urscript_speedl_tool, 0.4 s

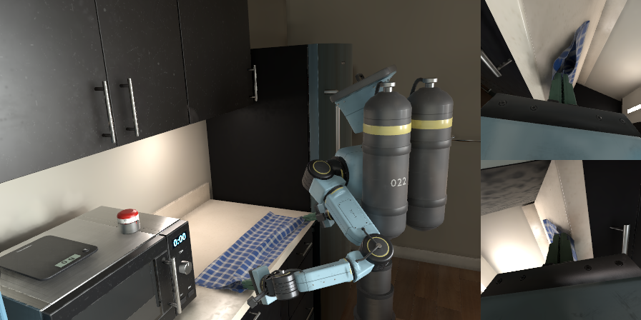R 263 751 1661, -78 36 51, 31 93 -20, 2. L -28 746 1141, -57 40 72, -26 -92 31, 2. Camera 1678, -2 26 97, 100 7 0

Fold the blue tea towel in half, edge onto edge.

speedl(in_tool([0.003, 0.011, -0.025, 0.03, -0.01, 0.03]), a=5) # right
rq_move(255) # right
speedl(in_tool([-0.016, -0.002, -0.045, -0.07, -0.43, 0.14]), a=5) # left
rq_move(255) # left
